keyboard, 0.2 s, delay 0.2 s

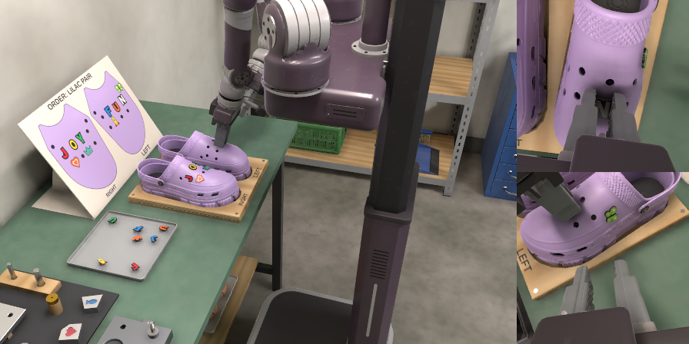R -74 762 1376, -47 70 -53, -79 -7 61, 24. L -115 792 1261, -23 97 8, 30 0 95, 15. Base. Camera 903, -1 58 81, 100 1 0

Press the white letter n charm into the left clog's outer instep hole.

L> z14
